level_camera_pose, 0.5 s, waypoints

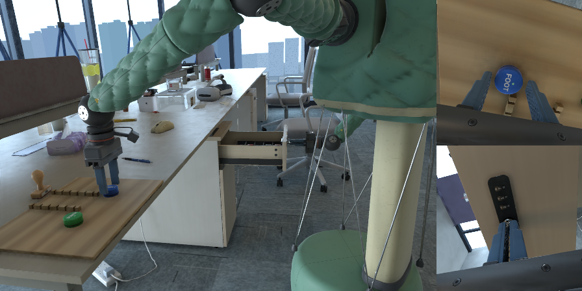R 370 535 1730, -98 0 21, 0 100 0, 4. L -317 353 838, 0 100 0, -20 0 -98, 52. Base. Camera 1140, -2 29 96, 100 5 0
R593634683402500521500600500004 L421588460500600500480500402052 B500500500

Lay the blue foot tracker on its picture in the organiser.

R593634682402500521500600500000 L421590460500600500479500402052
